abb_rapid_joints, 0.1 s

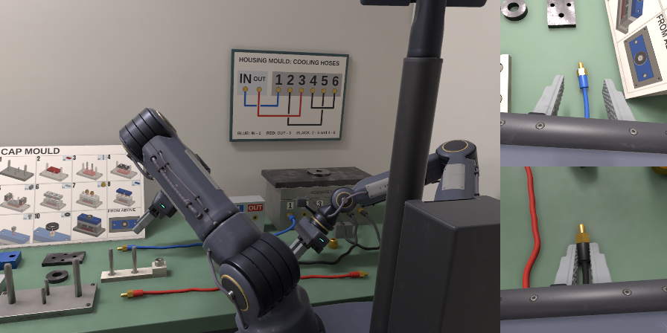R joints 32 56 57 120 121 -29 -26, 388 20 16, 3 65 -76, 100 -4 0, 15. L joints 25 42 32 89 91 -80 118, 550 405 81, 13 67 -73, 98 -20 0, 48. Torso joints 528. Base. Camera -525 389 526, 93 -26 -25, -26 -97 4
T_ROB_R: MoveAbsJ [31.6,56.4,57.5,119.6,121.2,-28.6,-26.4], vmax, fine, tool0;
T_ROB_R: g_MoveTo 14.5;
T_ROB_L: MoveAbsJ [24.9,41.8,32.3,88.7,91.0,-80.0,118.0], vmax, fine, tool0;
T_ROB_L: g_MoveTo 48.5;
Set_torso [528.5];
Set_base [0.0,0.0,0.0];

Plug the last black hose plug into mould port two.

T_ROB_R: MoveAbsJ [31.7,56.1,58.3,119.4,121.9,-29.3,-26.6], vmax, fine, tool0;
T_ROB_R: g_MoveTo 0.3;
